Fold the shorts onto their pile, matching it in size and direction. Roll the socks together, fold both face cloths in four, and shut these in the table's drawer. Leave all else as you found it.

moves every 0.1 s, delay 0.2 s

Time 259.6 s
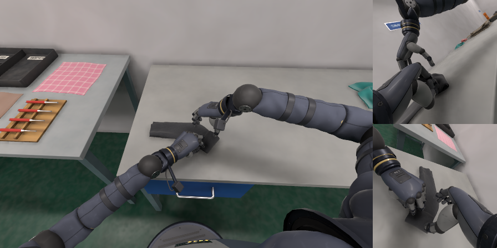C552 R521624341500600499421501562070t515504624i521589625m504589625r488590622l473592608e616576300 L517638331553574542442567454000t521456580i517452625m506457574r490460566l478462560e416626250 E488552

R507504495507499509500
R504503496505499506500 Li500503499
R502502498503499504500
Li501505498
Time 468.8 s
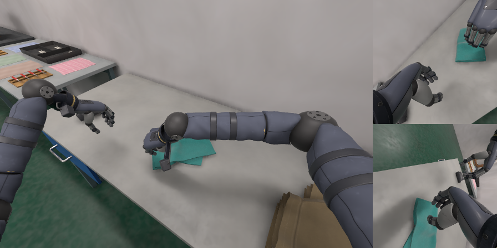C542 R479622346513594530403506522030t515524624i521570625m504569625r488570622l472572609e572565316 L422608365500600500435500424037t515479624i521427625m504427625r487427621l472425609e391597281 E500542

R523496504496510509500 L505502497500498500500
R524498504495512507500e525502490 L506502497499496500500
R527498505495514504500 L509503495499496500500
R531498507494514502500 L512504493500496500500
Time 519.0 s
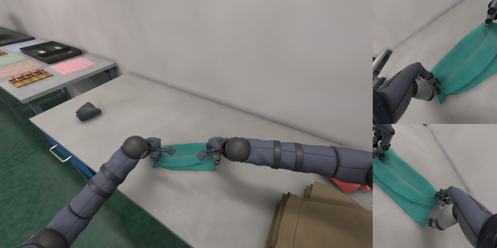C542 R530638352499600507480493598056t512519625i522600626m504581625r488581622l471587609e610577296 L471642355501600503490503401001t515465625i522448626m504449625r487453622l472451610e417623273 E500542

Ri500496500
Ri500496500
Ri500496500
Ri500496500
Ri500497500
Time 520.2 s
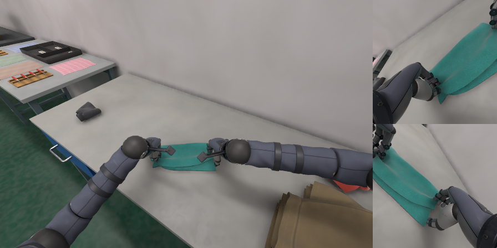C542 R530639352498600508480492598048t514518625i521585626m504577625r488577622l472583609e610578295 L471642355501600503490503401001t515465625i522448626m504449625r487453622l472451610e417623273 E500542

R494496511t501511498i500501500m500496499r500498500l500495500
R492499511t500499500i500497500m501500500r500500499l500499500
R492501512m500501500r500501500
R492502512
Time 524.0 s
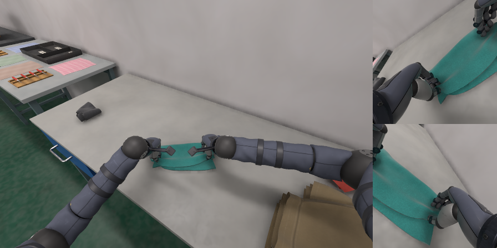C542 R523643361498599510482489598023t515526625i521563626m504566625r488566622l472570609e602581300 L471643355501600503490503401001t515465625i522448626m504450625r487453622l472451610e417623273 E500542

R500500500t500504500m500495500r500494500l500494500
Rt500504500i500493499m500495500r500494500l500494500
Rt500506500i500492499m500495500r500494500l500494500
Ri500492499m500494500r500494500l501494500
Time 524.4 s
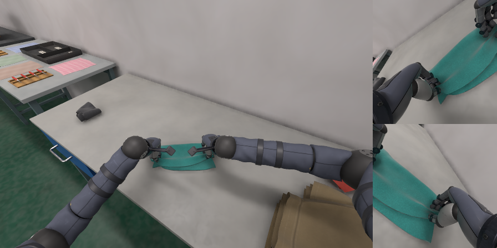C542 R523642361498599511482489598013t515530625i521556626m504560625r488559622l472563610e602581300 L471643355501600503490503401001t515465625i522448626m504450625r487453622l472451610e417623273 E500542

Ri500493498m500494499r500494500l501494500
Rt500502499m500492499r500494499l500494500
Rm500492498r500495499l500494500
Rm501491499
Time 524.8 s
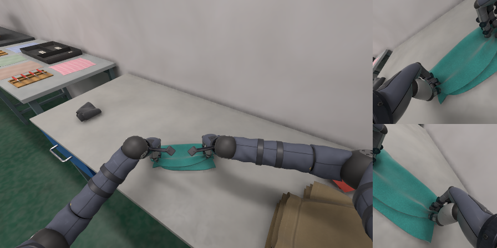C542 R523642361498599511482489598008t515531625i522551626m504557627r487553622l472556610e602581300 L471643355501600503490503401001t515465625i522448626m504450625r487453622l472451610e417623273 E500542

Rt501510498i499498499m501496498r500498500
Rt501515497i499496499m501496497
Rt502517496i499495498m500497497
hold
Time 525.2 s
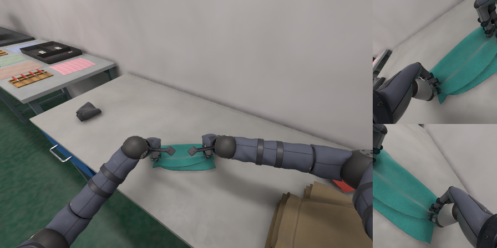C542 R523642361498599511483489598005t514529625i521547624m504551627r487547621l472549610e602581300 L471643355501600503490503401001t515465625i522448626m504450625r487453622l472451610e417623273 E500542

hold
Ri499492497
Rt502516496i499491497
R500498500t502517495
R500494500m501496498
R500490500t502517494i498490496
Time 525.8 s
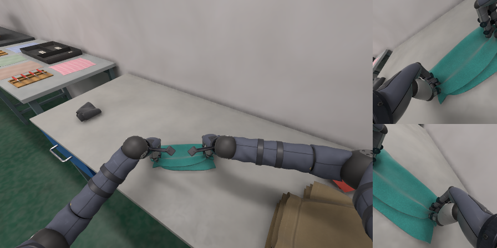C542 R523642361498599511482489598003t515533625i522549625m504551626r487547622l472549610e602581300 L471643355501600503490503401001t515465625i522448626m504450625r487453622l472451610e417623273 E500542

R500487499m500495498
R500486497
R500487495499500500500t502517495
R501489493
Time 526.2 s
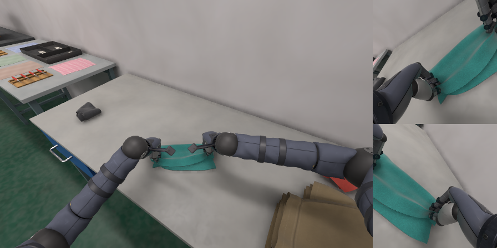C542 R524638361498599511483489598002t515533625i521549625m504551626r487547622l472549610e603579300 L471643355501600503490503401001t515465625i522448626m504450625r487453622l472451610e417623273 E500542

R501491490
R501494488500501500500e505496498
R500498486501501500500e504498498
R500502486501501500500
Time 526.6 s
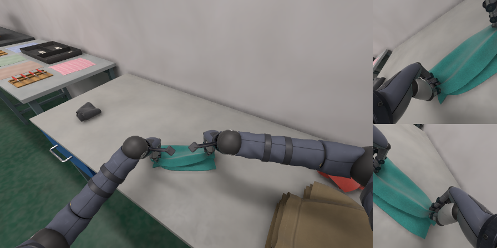C542 R524633357498599510483490598002t514533625i521549625m503551626r487547622l472549610e605577300 L471643355501600503490503401001t515465625i522448626m504450625r487453622l472451610e417623273 E500542

R501506487501502500500
R501508488
R500509488501501500500
R500510490501501500500
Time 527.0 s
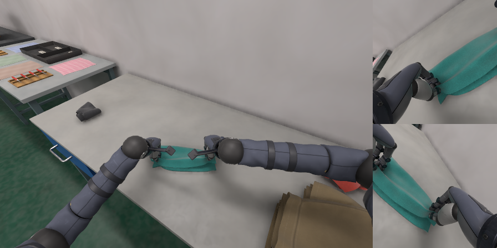C542 R524634351498599512485488598002t514533625i521549625m503551626r487547622l472549610e606578299 L471642355501600503490503401001t515465625i522448626m504450625r487453622l472451610e417623273 E500542

R500511491501501500500
R500509494
R500506496
R500504498
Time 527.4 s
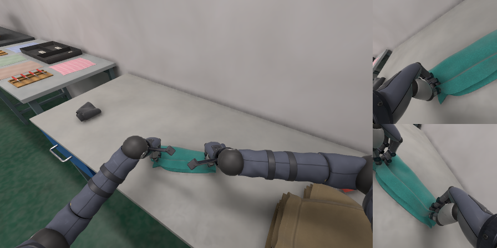C542 R524638347498599514486486598002t514533625i521549625m503551626r487547622l472549610e607581297 L471642355501600503490503401001t515465625i522448626m504450625r487453622l472451610e417623273 E500542

hold
hold
hold
R500502499t502515495i499493497m501498498r500502500l499502500 L500500498t501483494i498509496m500502498r500498500l499498500
R500503497500499500500t501506498i500505501m501506499r500509501l498509501 L500500496500500501500t501495497i499496500m499493500r499489501l498491501
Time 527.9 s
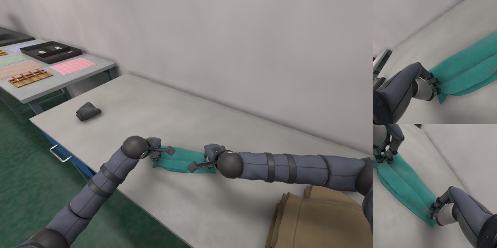C542 R524640346498599514487486598002t514533625i521549625m503551626r487547622l472549610e606582296 L471642355501600503490503401001t515465625i522448626m504450625r487453622l472451610e417623273 E500542

R500503495t501495499i500515500m500516500r499521502l499519500 L500499495t500508500i499487500m500484501r500484501l499480501
R501501494t501490500i499518500m500516500r500516500l501520499 L500498494t500513500i499487499m500483501r500484500l500482500
R500500493t500488501i499517499m500514500r501508499 L500497493t500515501i500485498m500485500r501490499
R500498493t500494500i499511499m500509499r501506499 L500496493t500508500i500492499m500493500r501491499l501493499
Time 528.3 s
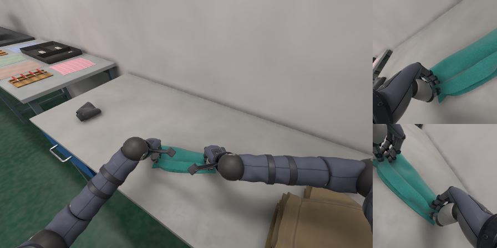C542 R524641345498599514486486598012t515533624i521559626m504561625r487561623l471562610e607583296 L471642354500600503490503401013t515467624i521439626m504439625r487441622l471437611e417623273 E500542

R500495494i500502500m500502500e502497500 L500494493t500502500i500497500m500498500r500494500l501496499
R500492494m500499500e502494501 L500492494r500496500
R500489494e502494501 L500488495
R500486495e502493501 L500485495
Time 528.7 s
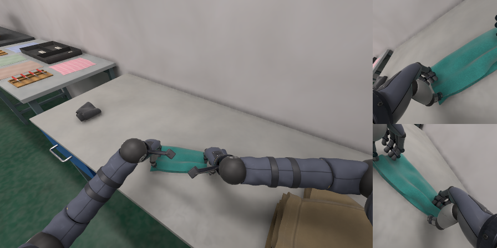C542 R524639342498599514486486598032t515524624i521571625m504571625r488569622l472572609e608583295 L471640350500600503490503401033t515477624i521429625m504429625r488430622l472428609e416624272 E500542

R500483498i500499500m500499500 L500483497
R500483499 L501484499
R500490500 L501490500
hold
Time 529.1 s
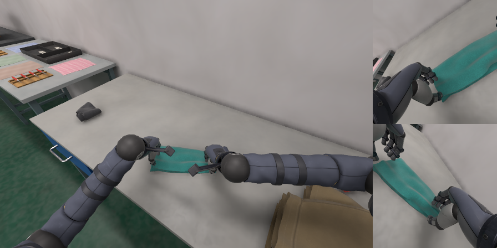C542 R524633340498599514486486598030t515524624i521570626m504570625r488570622l472572609e609580296 L471633349500600503490503401032t515477624i521430625m504429625r488429622l472427609e416623273 E500542

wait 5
L501500500
hold
hold
hold
R504497500499497500500 L494496501500503500500
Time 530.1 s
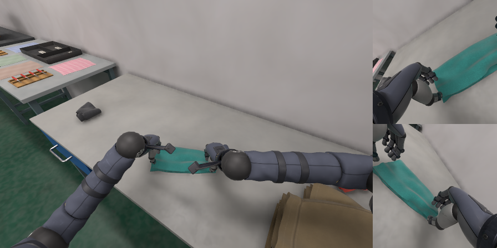C542 R524631340498599514486486598030t515524624i521569626m504569625r488570622l472572609e609579296 L471632349500600503490503401032t515477624i521430625m504429625r488429622l472427609e416622275 E500542

R510493502498494500500 L487492502499507500500
R516489504497490499500 L480488502499511500500
R519487504495487498500 L476486502499514500500
R520486505495486498500 L476486503499516500500
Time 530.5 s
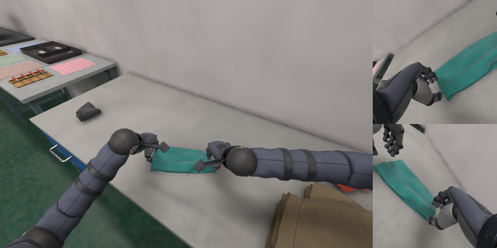C542 R526630340498599512481488597030t515524624i521569626m504569625r488570622l472572609e612576294 L468630349500600502485502401032t515477624i521430625m504429625r488429622l472427609e414621275 E500542

R519488506495485499500 L477488503499516500500
R517491507495485499500 L479490504499516500500
R515493507495486499500 L481493504499515500500
R514496507497485499500 L484495504500514500500
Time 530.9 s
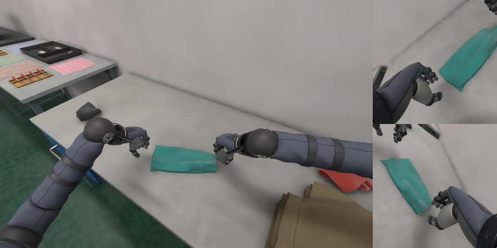C542 R536624343499600503458496591030t515524624i521569626m504569625r488570622l472572609e620568288 L457624351500600501459501409032t515477624i521430625m504429625r488429622l472427609e403615274 E500542

R514497508499484499500e508490492 L485497503500513500500
R513497508500484500500e506490494 L487498503500513500500
R512498508500484500500 L488498503500513500500
R512499508500484500500 L489498503500512500500
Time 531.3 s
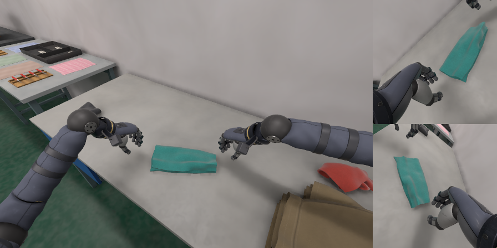C542 R542622346500600500438500578030t515524624i521569626m504569625r488570622l472572609e624563284 L450622352500600500440500420032t515477624i521430625m504429625r488429622l472427609e397610274 E500542

R510499508500485500500 L490499503500512500500
R507499506501488500500 L494499502500510500500
R504500504501492500500 L497499502500506500500
R502500502500496500500 L498500501500503500500
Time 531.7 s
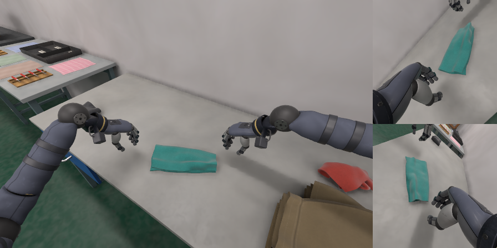C542 R546621349500600500422500562030t515524624i521569626m504569625r488570622l472572609e625560283 L445621354500600500426500433032t515477624i521430625m504429625r488429622l472427609e394606275 E500542

hold
hold
hold
R497501499500503500500t500496500i500504500m500504500r500504500l500504500
R494503498500507500500
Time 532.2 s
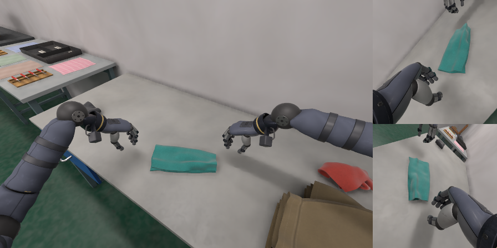C542 R547621350500600500418500558030t515524624i521569626m504569625r488570622l472572609e625561283 L445621354500600500423500436032t515477624i521430625m504429625r488429622l472427609e394606276 E500542

R491505497500511500500
R488505496501514500500
R487505496501515500500
R487506496500515500500
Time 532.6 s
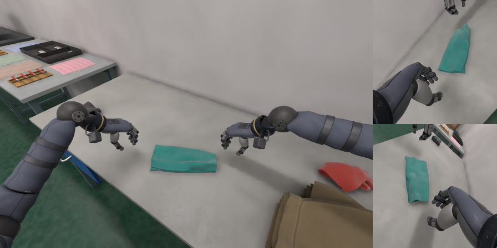C542 R545622350500600500423500563037t515521624i521573626m504573625r488573622l472575609e624561284 L445621354500600500423500436032t515477624i521430625m504429625r488429622l472427609e394606276 E500542

R487506496500515501500e493503508
R487506496501515501500
R487506495501515500500
R486506496500515500500
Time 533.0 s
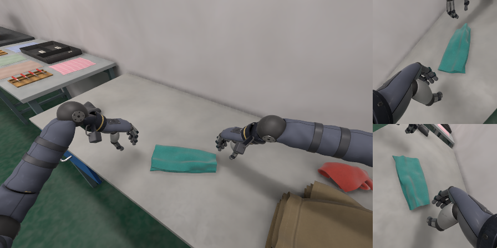C542 R539625348499600501441499581038t515521624i521573626m504573625r488574622l472576609e622563287 L445621354500600500423500436032t515477624i521430625m504429625r488429622l472427609e394606276 E500542

R486506496500515500500
R487506496501515500500
R487505496501515500500
R487505496500515500500
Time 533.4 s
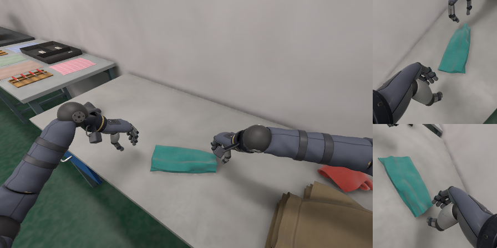C542 R533628346499600501462498592038t515521624i521573626m504573625r488574622l472576609e617567292 L445621354500600500423500436032t515477624i521430625m504429625r488429622l472427609e394606276 E500542

R490504497500512500500
R493503498500508500500
hold
R499500499500501500500
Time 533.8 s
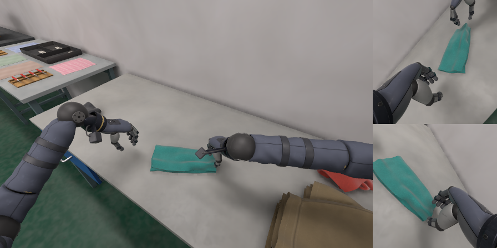C542 R528630344500600502482498598038t515521624i521573626m504573625r488574622l472576609e611572297 L445621354500600500423500436032t515477624i521430625m504429625r488429622l472427609e394606276 E500542

hold
R500500500
R500502500
R500510500500502500500e498502501
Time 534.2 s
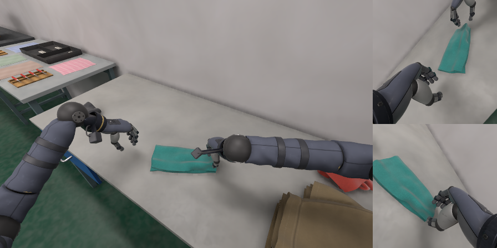C542 R527630344500600502486498599038t515521624i521573626m504573625r488574622l472576609e609573298 L445621354500600500423500436032t515477624i521430625m504429625r488429622l472427609e394606276 E500542

R499518499500504500500
R498521499500504500500
R499520499500504500500
R500512499
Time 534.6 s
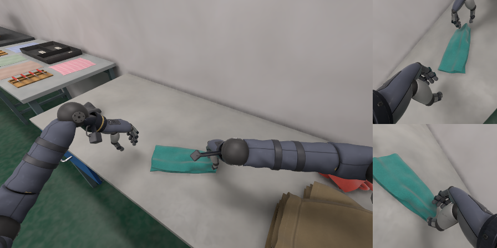C542 R527635344500600502489498599038t515521624i521573626m504573625r488574622l472576609e608575298 L445621354500600500423500436032t515477624i521430625m504429625r488429622l472427609e394606276 E500542

R500504500501501500500
hold
hold
Rt500504500i500495499m500496500r500495500l500495500
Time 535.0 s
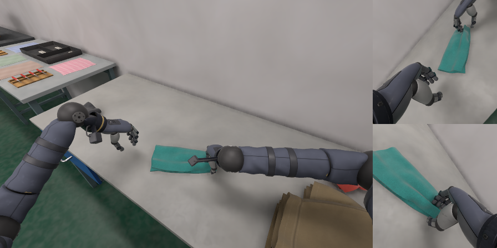C542 R526640344500600503493497600038t515520624i521573626m504573625r488574622l472576609e606579298 L445621354500600500423500436032t515477624i521430625m504429625r488429622l472427609e394606276 E500542

Rt500505500i500494500m500495500l500494500
Rt500505500m500495500r500494500l500494500
Rt500504500i500496500m500495500r500494500l500495500
Rt500503500i500494500m500495500r500494500l500495500
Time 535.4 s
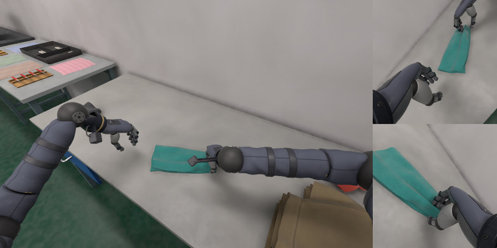C542 R526640344500600503493497600030t515524624i521569625m504569625r488569622l472571609e606579298 L445621354500600500423500436032t515477624i521430625m504429625r488429622l472427609e394606276 E500542

Rt500503500i500494500m500495500r500494500l500495500
Rt500503500i500495500m500495500r500494500l500495500
Rt500504500i500494500m500495500r500494500l500495500
Rt500504500i500494500m500495500r500494500l501495500
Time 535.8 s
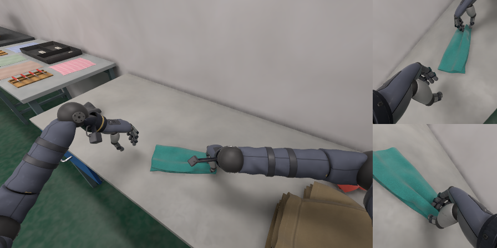C542 R526640344500600503493497600020t515528624i521562626m504563625r488562622l472565609e606579298 L445621354500600500423500436032t515477624i521430625m504429625r488429622l472427609e394606276 E500542

Rt500504500i500494500m500495500r500494500l501495500
Rt500504500i500493499m500495500r500494500l500495500
Rt499504500i500493499m500495500r500494499l500496500
Rt499504500i500494499m500495500r500494499l500495500
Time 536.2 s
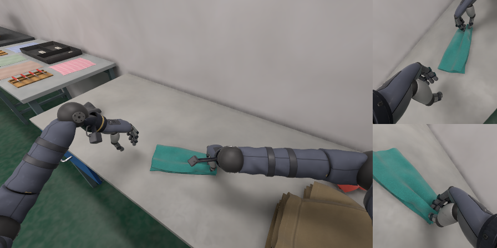C542 R526640344500600503493497600010t516532624i521557626m504558625r488555622l473559609e606579298 L445621354500600500423500436032t515477624i521430625m504429625r488429622l472427609e394606276 E500542

Rt500505500i500495499m500495500l500495500
Rt500507500i500494499m500494500r500497500l500495500
Rt500504499i500496499m500496499l500496500
Rt500510497i499495498
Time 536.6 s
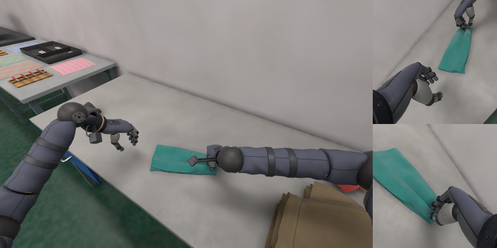C542 R526640344500600503493497600004t515533625i521552626m504552626r488548621l472552609e606579298 L445621354500600500423500436032t515477624i521430625m504429625r488429622l472427609e394606276 E500542

Rt500515495i499492497m501495497
Rt501517495i499491497m501494497
hold
hold
hold
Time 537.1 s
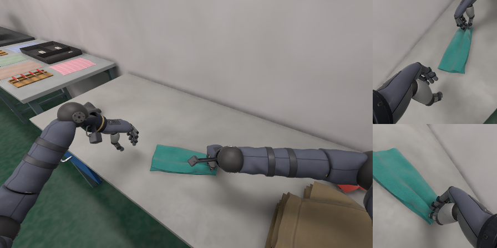C542 R526640344500600503493497600002t516534625i521551626m504551626r488547621l472549609e606579298 L445621354500600500423500436032t515477624i521430625m504429625r488429622l472427609e394606276 E500542

R500496500t501520494i499491496
R500491500i499490496m500493497
R500485502t501520493
R499481504499500500500t501520493
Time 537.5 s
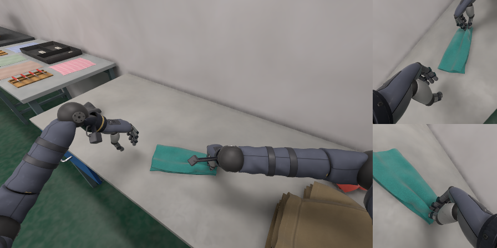C542 R526639344500600503493497600002t516534626i522551626m504552627r488547621l472549609e606578298 L445621354500600500423500436032t515477624i521430625m504429625r488429622l472427609e394606276 E500542

R499480505e499487505
R500482507e500487504
R500482509
R500483511
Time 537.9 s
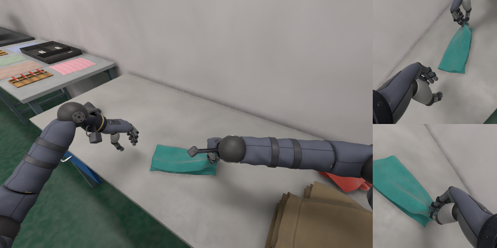C542 R526631346500600502493498600002t516535626i523551626m503551627r488547621l472549609e607574299 L445621354500600500423500436032t515477624i521430625m504429625r488429622l472427609e394606276 E500542

R500485513
R500486514
R500489511
R500493508
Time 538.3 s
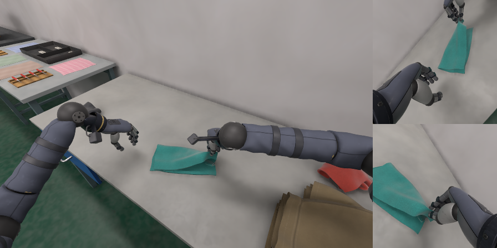C542 R526625350500600502493498600002t516535626i523551626m503551627r488547621l472549609e606570301 L445621354500600500423500436032t515477624i521430625m504429625r488429622l472427609e394606276 E500542

hold
R500499501
hold
hold
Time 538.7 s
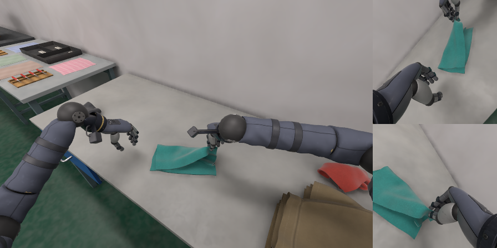C542 R526621354500600502493498600002t516535625i523551626m503551627r488547621l472549609e605568302 L445621354500600500423500436032t515477624i521430625m504429625r488429622l472427609e394606276 E500542

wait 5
R500499503
R498497506
R497495510
R496494513
R496494514
R496494514
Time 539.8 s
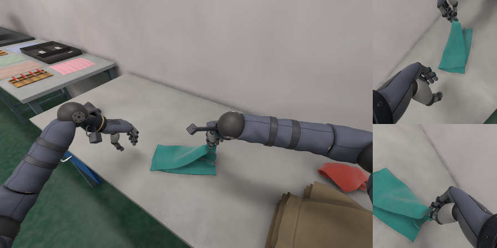C542 R525620357500600502493498600002t516535625i523551626m503551627r488547621l472549609e604568303 L445621354500600500423500436032t515477624i521430625m504429625r488429622l472427609e394606276 E500542

R495494514501500500500e492494506
R496494514
R497495511
R498496507
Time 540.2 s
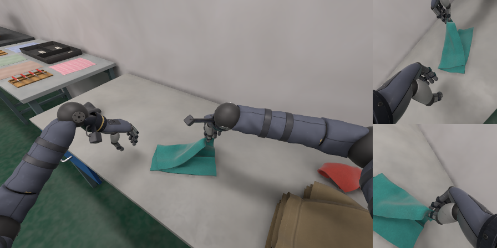C542 R524618362500600502493498600002t516535625i523551626m503551627r488547621l472549609e600566305 L445621354500600500423500436032t515477624i521430625m504429625r488429622l472427609e394606276 E500542

R499498503
hold
hold
hold
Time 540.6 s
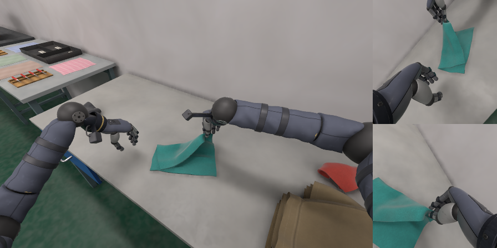C542 R522616366500600503493497600002t516535625i523551626m503551627r488547621l472549609e598565306 L445621354500600500423500436032t515477624i521430625m504429625r488429622l472427609e394606276 E500542

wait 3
R500502496500501500500
R501504492
R501507488500502500500
R501510485500502500500
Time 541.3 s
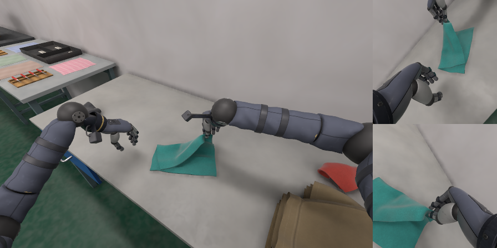C542 R522617365500600503493497600002t516535625i523551626m503551627r488547621l472549609e599566306 L445621354500600500423500436032t515477624i521430625m504429625r488429622l472427609e394606276 E500542

R502512485500502500500
R502512486500502500500
R502513486499502500500
R502514486
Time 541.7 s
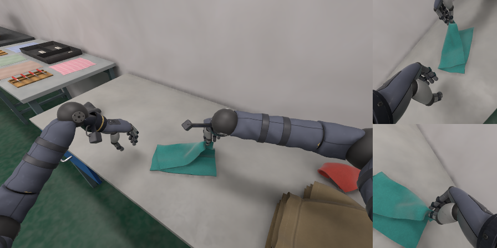C542 R523621359500600503496497600002t516535625i523551626m503551627r488547621l472549609e600568305 L445621354500600500423500436032t515477624i521430625m504429625r488429622l472427609e394606276 E500542

R502515487500502499500e504505497
R503516488e501505498
R503516490500502500500
R503516490
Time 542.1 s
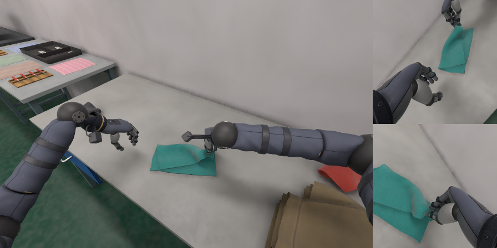C542 R524628353501600503499497600002t516535625i523551626m503551627r488547621l472549609e602571303 L445621354500600500423500436032t515477624i521430625m504429625r488429622l472427609e394606276 E500542

R503516491500502500500
R503516492500502500500
R502514494
R502509496500501500500
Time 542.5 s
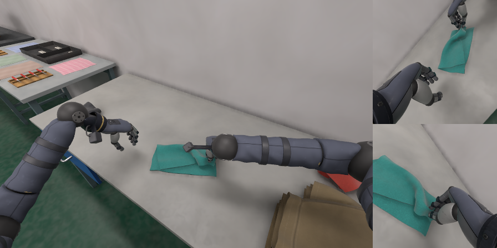C542 R525634350501600503502497600002t516535625i523551626m503551627r488547621l472549609e602575302 L445621354500600500423500436032t515477624i521430625m504429625r488429622l472427609e394606276 E500542

R501505498
hold
hold
hold
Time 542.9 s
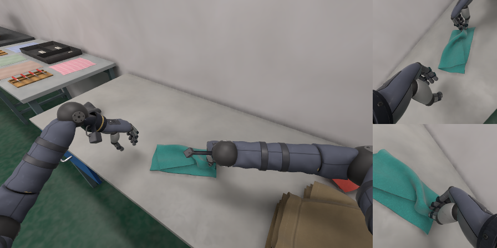C542 R526639348500600503503497600002t516535625i523551626m503551627r488547621l472549609e603578301 L445621354500600500423500436032t515477624i521430625m504429625r488429622l472427609e394606276 E500542

R501499499t500517494i498492497m501496497r500503501l500502500
R501500497t500505497i498504500m501506499r499512501l498510501
R501500495t499491499i499516501m501516500r499521501l499520501
R502501494t499486499i499516499m501519500r500524501l500521500
R502501494t499485500i500518498m500515499r501514499
R502501494t500492500i500509499m500507499r501506499l501508499
